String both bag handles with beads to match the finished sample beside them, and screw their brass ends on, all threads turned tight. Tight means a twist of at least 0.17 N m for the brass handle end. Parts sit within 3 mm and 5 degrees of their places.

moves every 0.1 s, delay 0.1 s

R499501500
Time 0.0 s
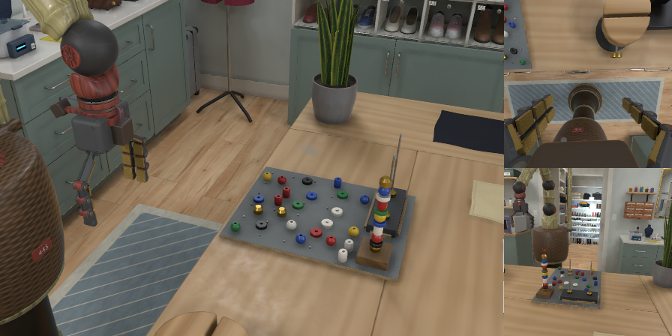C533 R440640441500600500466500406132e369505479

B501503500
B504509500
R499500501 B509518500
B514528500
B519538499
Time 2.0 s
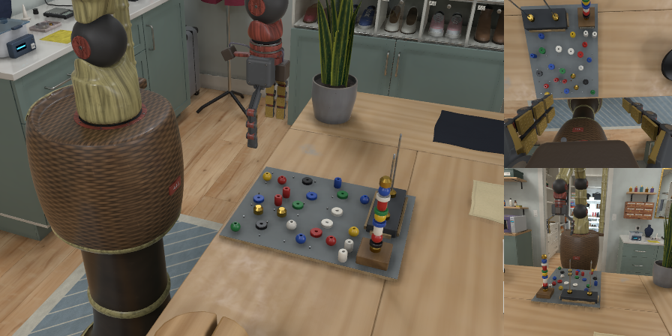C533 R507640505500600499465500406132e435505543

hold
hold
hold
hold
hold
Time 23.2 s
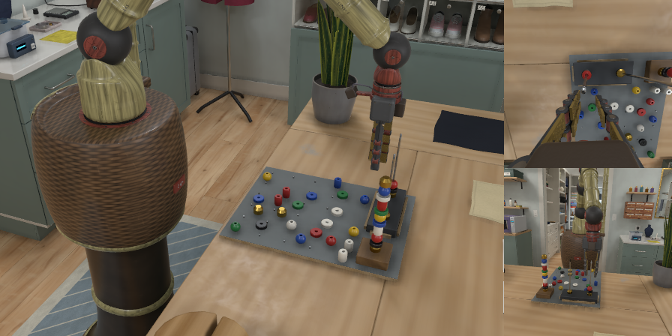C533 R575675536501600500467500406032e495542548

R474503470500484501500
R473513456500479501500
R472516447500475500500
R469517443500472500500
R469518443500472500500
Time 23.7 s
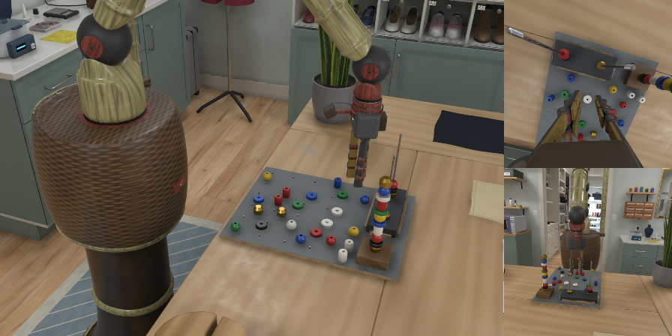C533 R561679517500600501501501400029e488538539

R469518443500472500500
R470518443499472500500
R473516448499474500500
R479514455499477500500
R493511463499483500500
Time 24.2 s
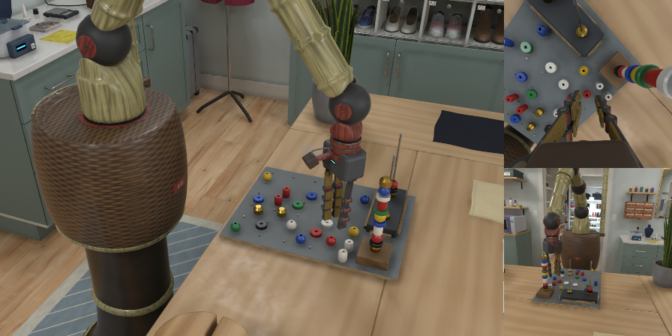C533 R546687489500600501547501412029e484541522

R506508471499488500500
R514504481499494500500
R513501490
R508500497
R502500500
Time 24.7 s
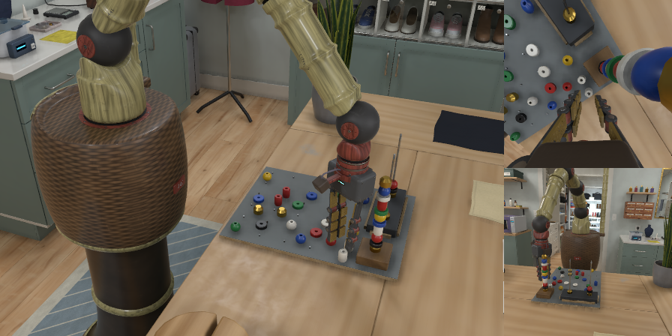C533 R550690477500600500559500420029e486547515

hold
hold
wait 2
R500500501
hold
hold
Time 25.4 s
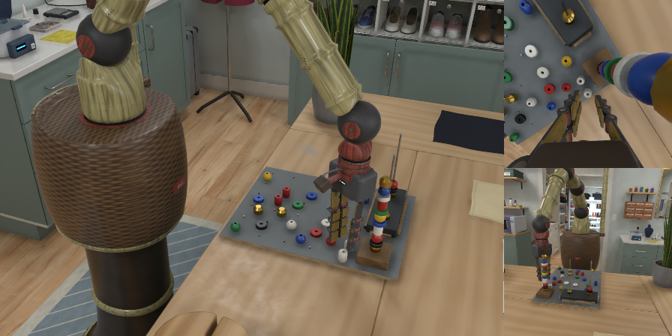C533 R550690477500600500559500419029e486548515

R499501501
hold
hold
R499505500
R498511500
R498520500
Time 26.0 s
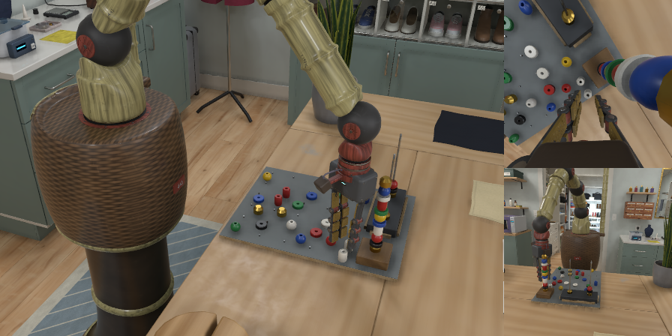C533 R550691478500600500559500419029e486548515

R499524500
R498522500
R498515500500499500487
R499507500
R499503501500500499500
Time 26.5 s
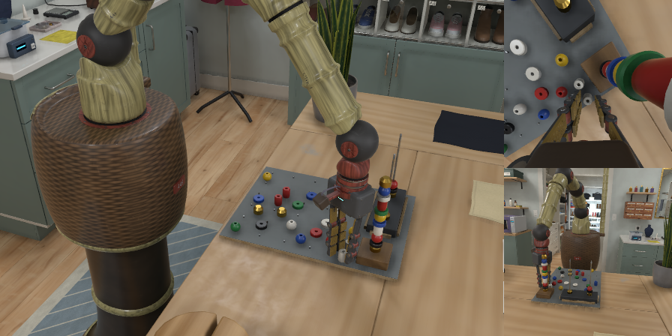C533 R550701477499600500560501420029e489554513

hold
hold
R499501500
R499501500500500500495
hold
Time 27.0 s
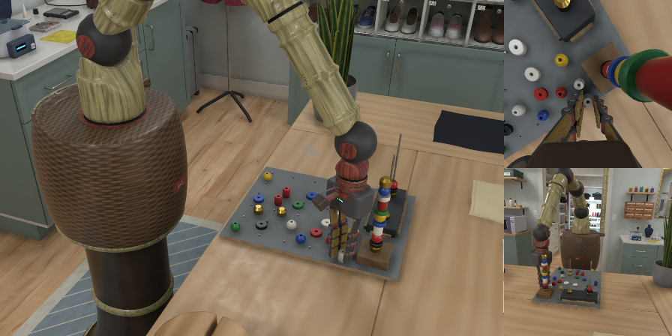C533 R550701477500600500560500420019e489555513

hold
R499494501500500500490
R499486500
R499471500
R499459501
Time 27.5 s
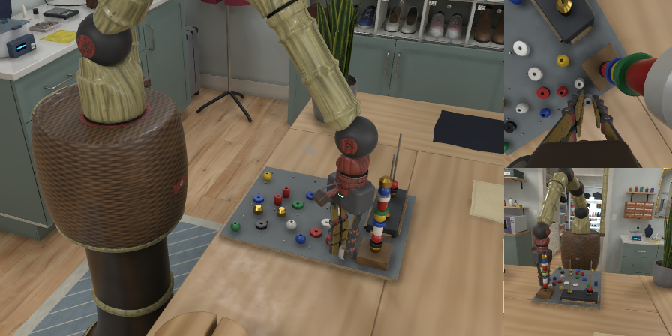C533 R550697477500600500560500420018e488553513

R501445502500501500500
R502437504500503501500
R505434508500508501500
R510435515500513501500
R516441524501521501500
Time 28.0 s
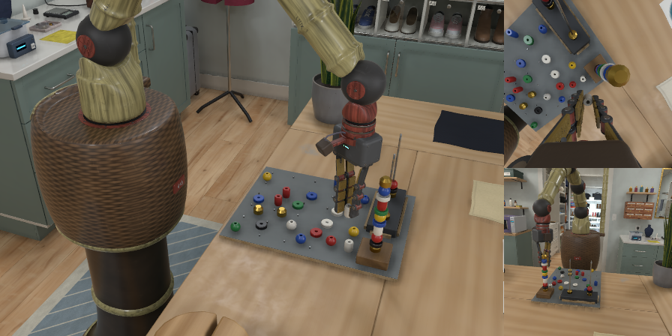C533 R551667480501600500553499415018e480537520

R522448533501529501500
R528461542500536500500
R532473548500540500500
R534484553500538500500
R536491555501533500500
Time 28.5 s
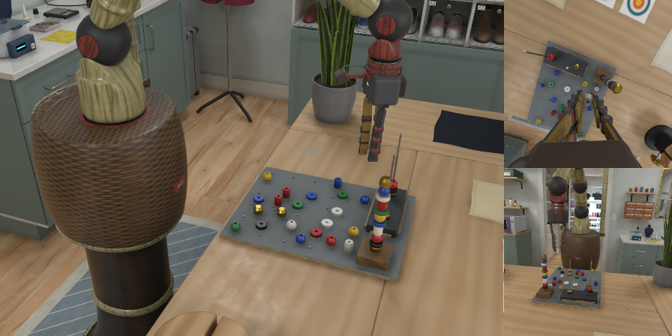C533 R565646499500600499499499400018e478528532

R537497557501525500500
R536499555501518499500
R532501549500510499500
R526502541500505499500
R518502529
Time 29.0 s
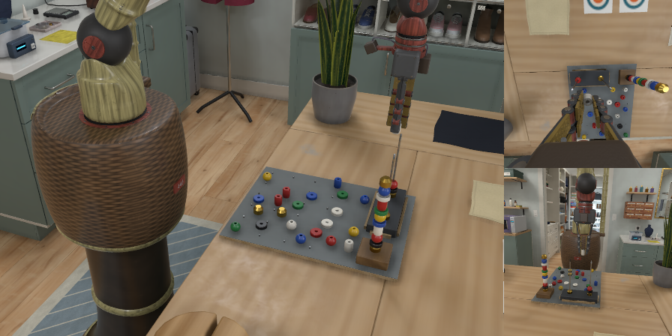C533 R584644526500600499465499406018e488533544

R510502517
R504501507
hold
hold
hold
hold
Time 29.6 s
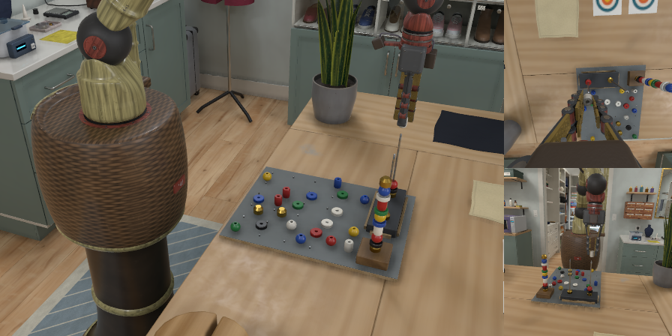C533 R588645533500600500464500407018e492536547

hold
hold
R498500498
hold
hold
R498500499
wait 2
R499505499
R499510499
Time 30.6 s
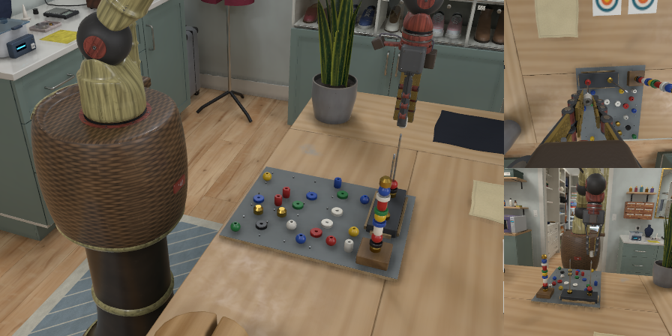C533 R588645532500600500464500407018e492536547

R499513499
R498512499
R498510500
R498508500
hold
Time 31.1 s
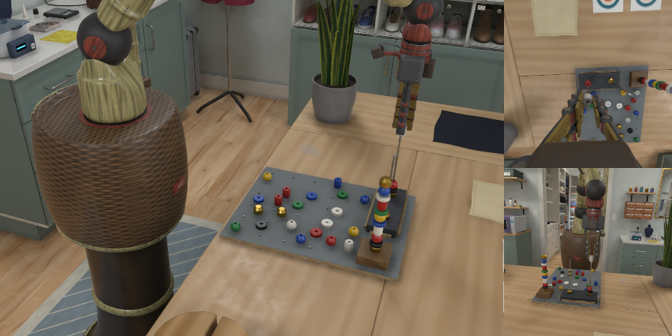C533 R588650532500600500464500407018e493538547

hold
hold
R498506499
R498513499
R498525499
R499534499
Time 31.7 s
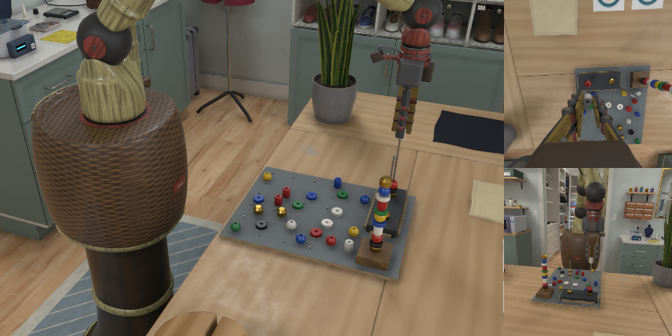C533 R588653532500600500464500407018e494540547

R499543500
R499546500
R499544500
R498539499
R498528499
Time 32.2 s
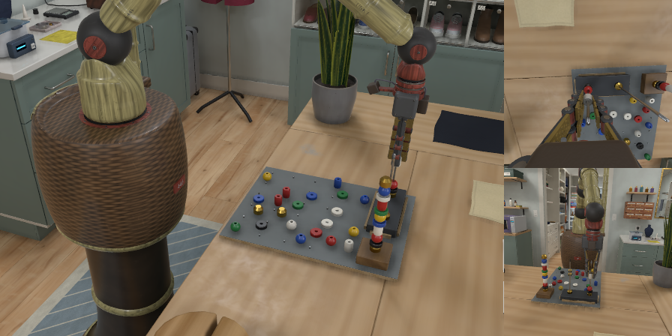C533 R588674532500600500464500407018e501550546

R499517500500500499510
R499507500
Re506501498
R499502499
hold
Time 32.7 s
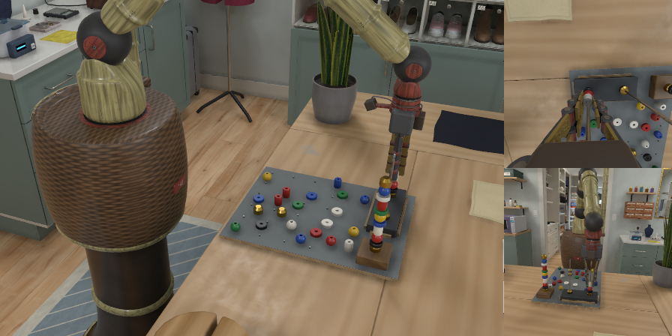C533 R588682533500600500464500407020e503554546

R498500499
hold
hold
hold
hold
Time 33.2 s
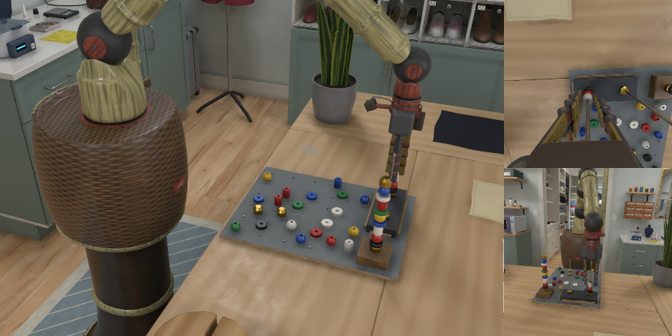C533 R588683532501600500464500407028e503553545

R493500502500500500513
R486499504
R473498508
R461499510
R448504509
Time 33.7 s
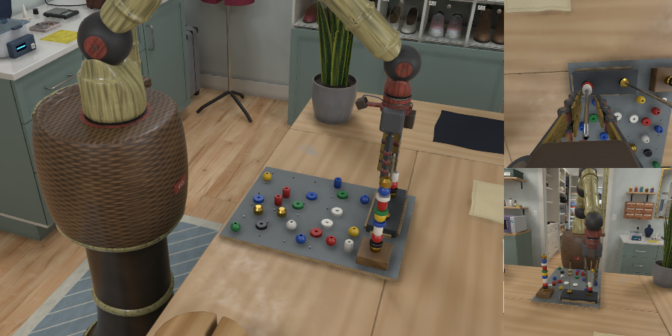C533 R581682535501600500464500407030e500550546

R439510505
R435514502
R437514501
R444513501
R453511501
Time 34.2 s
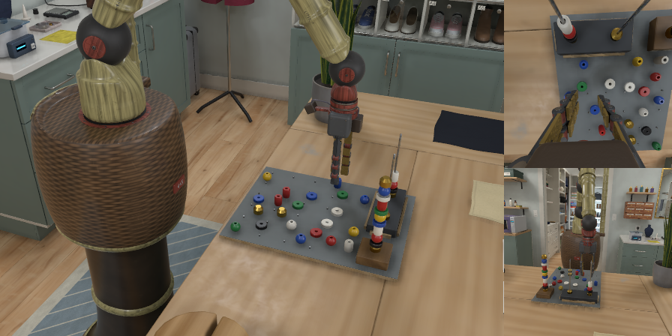C533 R551688538501600500464500407041e488537548

R466507501
R479504501
R490502500
hold
hold
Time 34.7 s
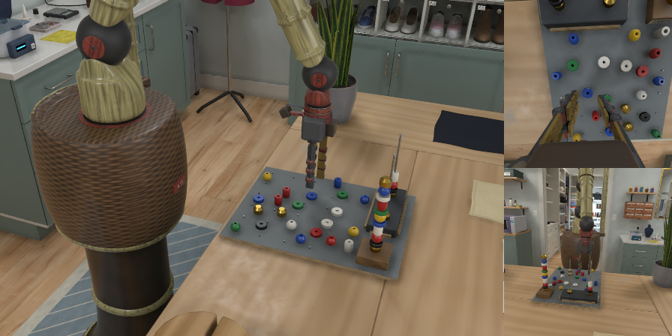C533 R539690538501600500464500407041e483534548

R499501500
hold
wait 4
R499505500
R499511500
R499521500
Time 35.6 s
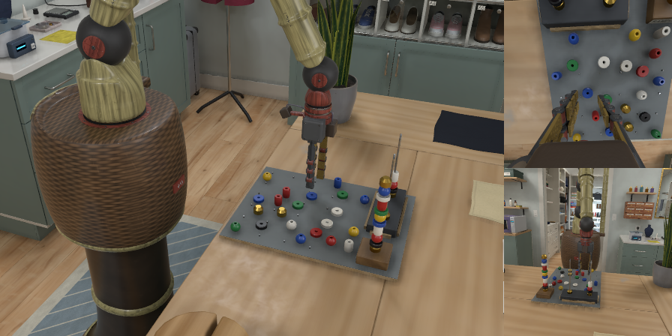C533 R539691538500600500464500407041e483534548

R500525500
R498523500
R499515500500500500484
R499507500
R499503500
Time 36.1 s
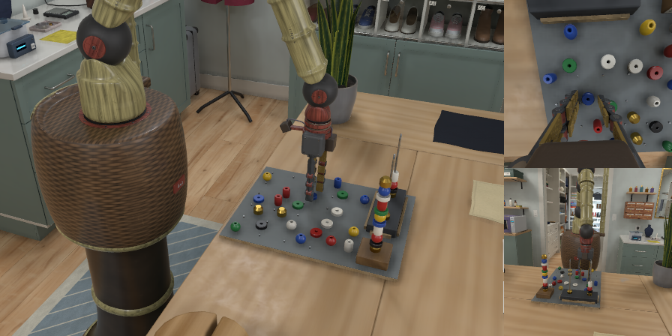C533 R539701538500600500464500407041e489541547

hold
R498501499
hold
hold
R499501499500500500496
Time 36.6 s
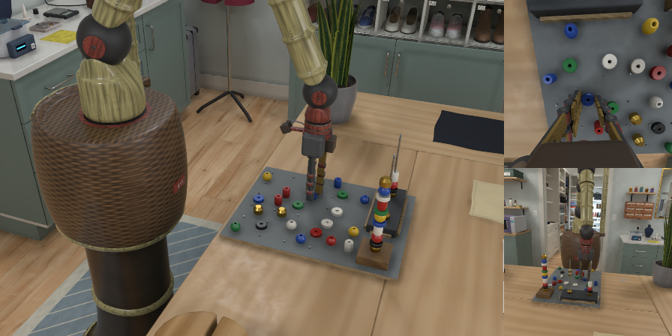C533 R539702539500600500464500407028e489542547

hold
hold
R498495499500500500490
R499486499
R500471499
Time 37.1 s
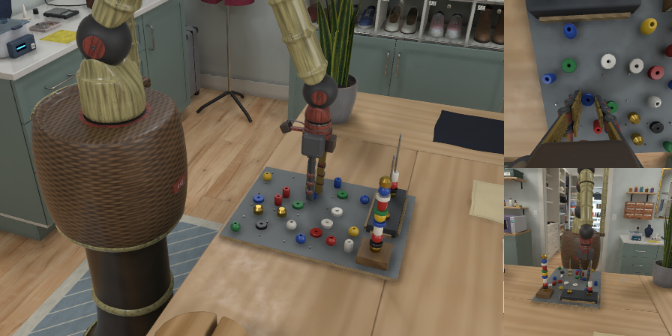C533 R539700538500600500464500407027e489541547

R504459499
R515452498
R529450497
R540450495
R545451494
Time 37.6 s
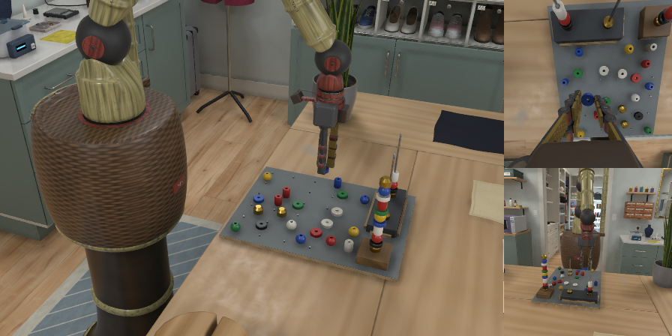C533 R547678537500600500464500407027e481531548

R546452494
R546452494
R546452494
R547455494
R546467494
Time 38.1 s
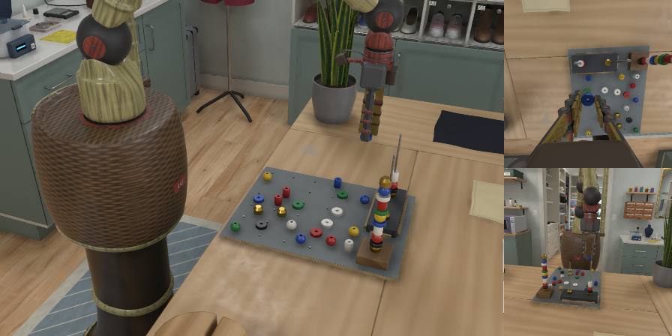C533 R571653534499600500464500407027e483529548

R543481495
R532494496
R520499497
R507501498
hold
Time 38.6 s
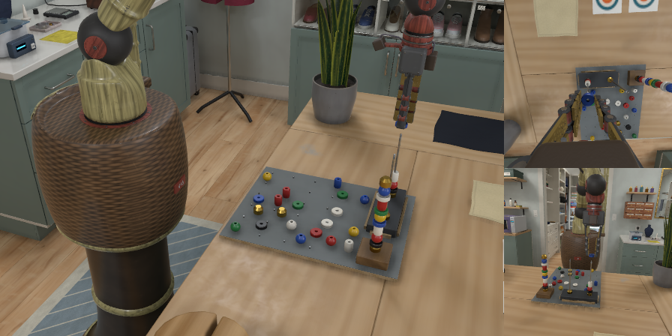C533 R589645532499600500464500407027e492537547

R498501499
hold
hold
hold
hold
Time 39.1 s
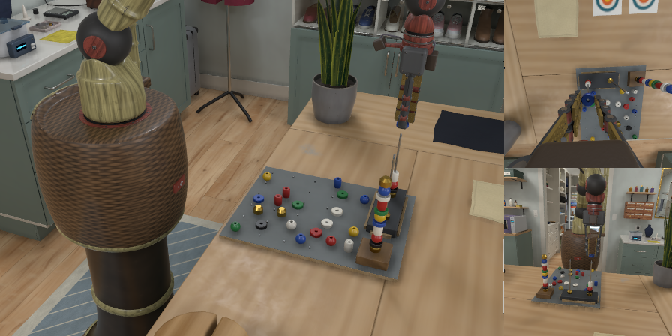C533 R589646532500600500464500407027e493537547

hold
hold
hold
R499506499
R499511499
R498514499
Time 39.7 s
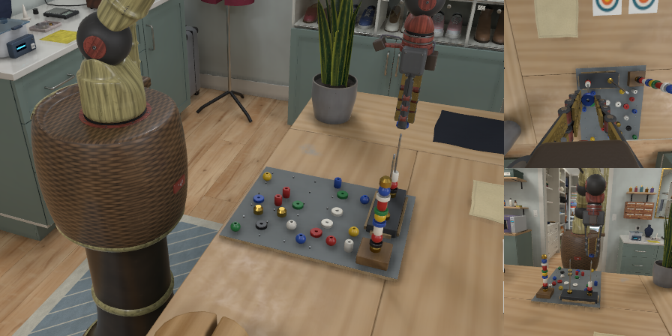C533 R589646532500600500464500407027e493537547

R498513499
R498516500
R498520500
R499531500
R499541499
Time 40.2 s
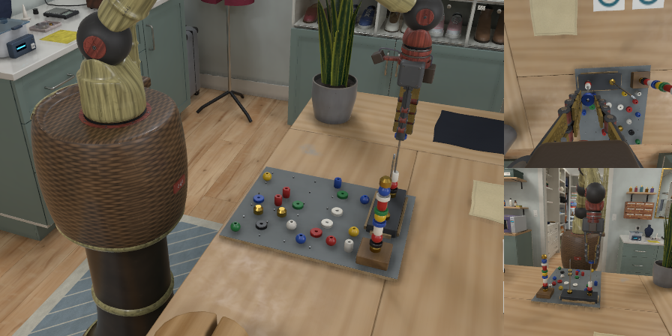C533 R589654532500600500464500407027e495540547

R498547499
R499542499
R498531500
R498519500500500499510
R498509500
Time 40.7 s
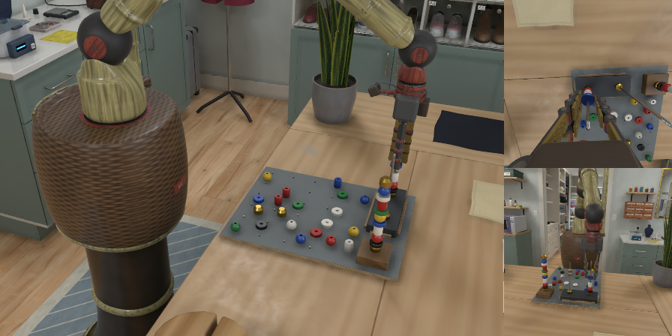C533 R589675532499600500464500407027e501550546

hold
R499501499
hold
hold
hold
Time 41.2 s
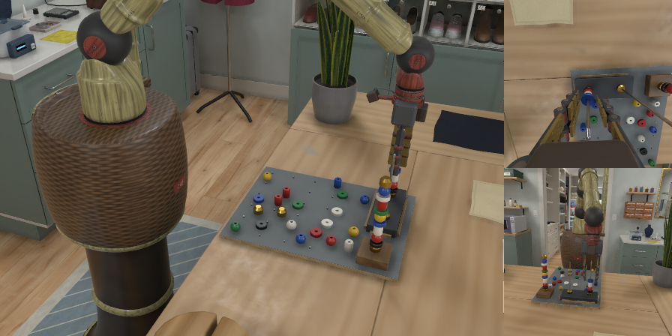C533 R589677532500600500464500407037e502551546

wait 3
R492499502
R484499505
R470499510
R457500514
R445504518
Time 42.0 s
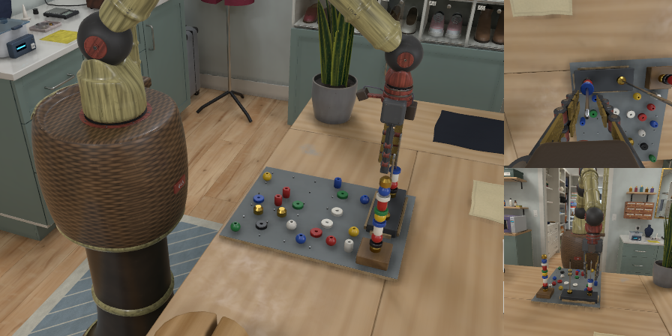C533 R581677535500600500464500407037e498547547

R437509520
R434514521
R434514521
R434514521
R434513521
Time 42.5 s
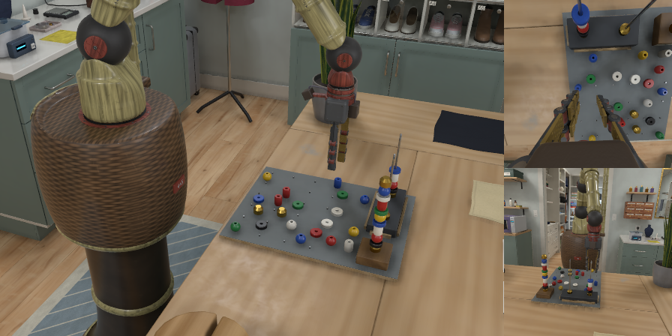C533 R549682546501600500464500407037e484534552

R434514520
R435513520
R442512518
R451510516
R464508511
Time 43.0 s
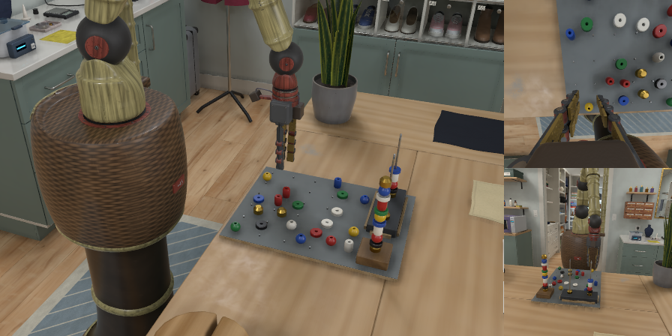C533 R518688557501600500464500407037e472527558

R477505506
R489502502
hold
R499501500
hold
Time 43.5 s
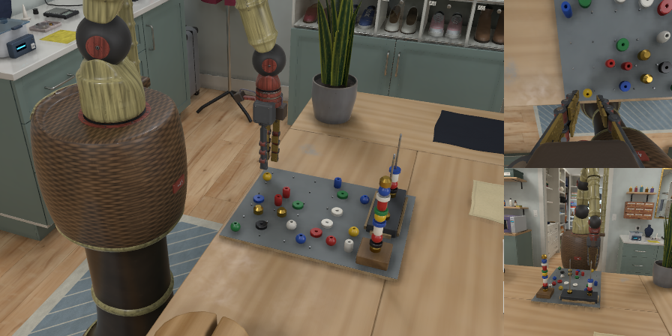C533 R510690560500600500464500407037e469526560

R499502500
R499505499
R499511499
R499520500
R499526500
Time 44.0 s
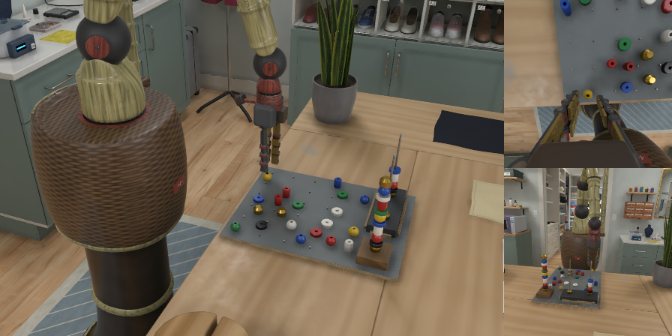C533 R510693560500600500464500407037e471527560

R499523500
R499515499500500499483
R499507499
hold
R499501500
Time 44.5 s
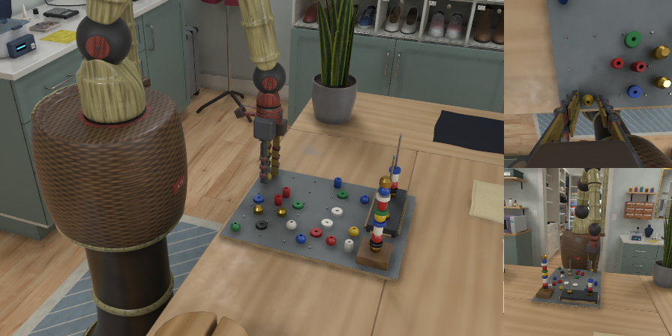C533 R510702560500600500464500407035e478534560

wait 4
R499501499500500500496
hold
hold
R499494499500500500490
R499486499
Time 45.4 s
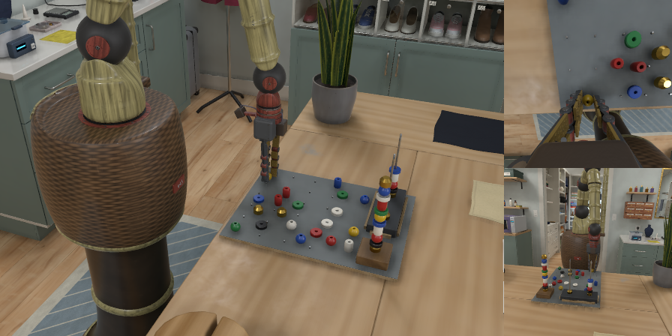C533 R510702560500600500464500407023e478534560

R500472499
R501460499
R511449496
R523445491
R539452486
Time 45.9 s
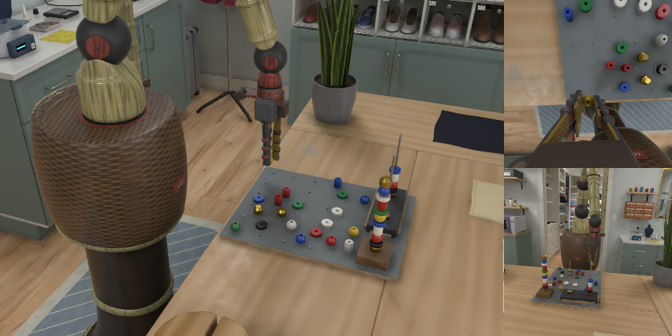C533 R512685559501600500464500407022e466523560

R550462482
R557471480
R559475479
R559477479
R559477479
